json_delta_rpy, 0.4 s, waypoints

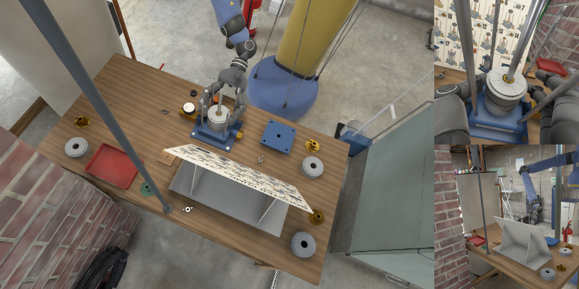R 953 -34 117, 91 17 -37, 25 -95 18, 83, tips 0 -49 177, 15 68 178, -15 45 182. Base. Camera 1378 186 900, -37 -19 -91, -55 83 6

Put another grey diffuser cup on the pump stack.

{"arm": {"position": {"x": -2.1, "y": -1.1, "z": -0.5}, "grip": 0.45, "thumb": {"thumb_x": 0.0, "thumb_y": 3.8, "thumb_z": 0.2}, "index": {"index_x": 0.0, "index_y": -0.7, "index_z": 0.2}, "middle": {"middle_x": 0.0, "middle_y": -7.7, "middle_z": 0.1}}}
